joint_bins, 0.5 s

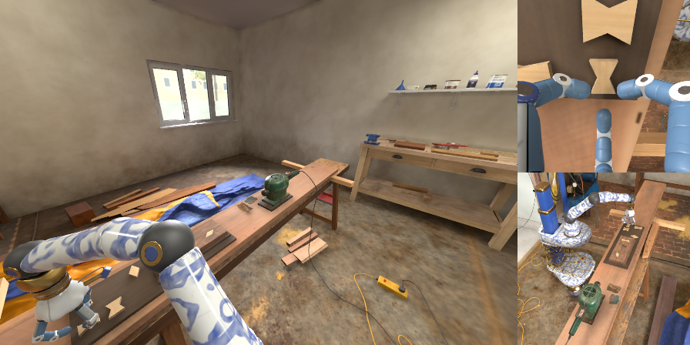R joints 5 41 45 76 -29 75 -110, 555 197 110, 0 -1 -100, -88 48 0, 33, tips 0 -24 132, 21 12 133, -21 12 133. Torso joints 354. Base. Head -49 23. Camera 1 81 684, 60 -69 -39, -75 -66 0

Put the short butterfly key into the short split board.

127 132 125 134 125 119 131 59 128 128 128 128 128 128 128 128 128 128 128 128 128 128 128
